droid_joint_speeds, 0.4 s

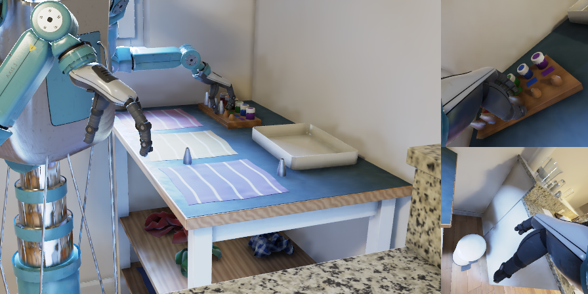R joints 24 31 -8 142 29 -115 31, 401 -250 214, 0 0 -100, 100 0 0, 96, tips 15 -12 123, 21 106 124, 4 106 125. L joints -34 30 56 96 36 -51 18, 193 704 42, 6 8 -99, -58 -81 -10, 36, tips 15 -21 124, 21 -72 125, 4 -72 126. Torso joints 336. Base. Camera 928 -1029 508, -37 88 -31, 92 40 2

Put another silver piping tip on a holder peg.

[0.00, 0.00, 0.00, 0.00, 0.00, 0.00, 0.00, 0.00, 0.000, 0.000, 0.000, 0.000, 0.000, 0.000, 0.000, 0.000, 0.000, -0.13, 0.07, 0.14, 0.19, 0.09, -0.19, 0.10, 0.63, 0.000, 0.000, 0.000, 0.000, 0.000, 0.000, 0.000, 0.000, 0.000, -0.001, 0.000, 0.000, 0.000]
